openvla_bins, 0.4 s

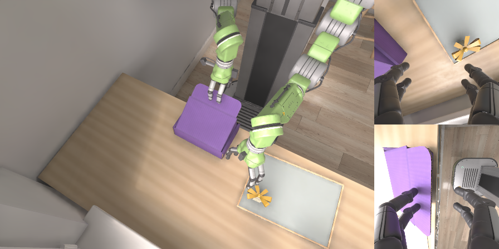R 128 -132 1041, 0 54 84, 45 -75 49, 73, tips 19 -44 147, 18 44 147, -18 44 147, -18 -44 147. L 195 157 934, -11 60 79, 48 73 -49, 111, tips 18 64 147, 18 -63 147, -18 -63 147, -18 63 147. Base. Camera 1055, -6 -43 -90

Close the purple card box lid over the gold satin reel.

133 128 144 128 128 128 146 128 128 128 128 128 128 128 128 128 128 128 128 83 145 137 134 171 186 224 128 128 128 128 128 128 128 128 128 128 128 128 128 128 128
